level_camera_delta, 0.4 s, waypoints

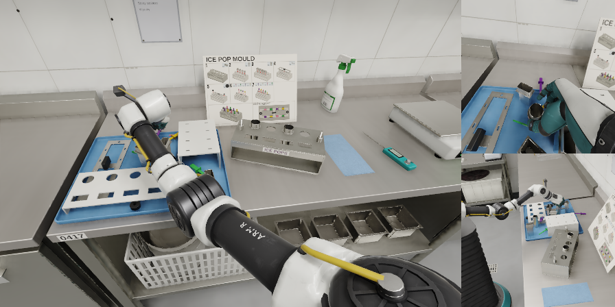R -294 456 654, -50 87 6, 13 1 99, 30, tips 15 16 124, 15 78 125, 6 44 74, -10 40 66, -21 39 59. Base. Head -38 39. Camera 1468, 1 65 76, 100 -2 0

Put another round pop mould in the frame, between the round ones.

R500514500500500500498t500503500i500498500m499499499r500500500l500500500 B500500500
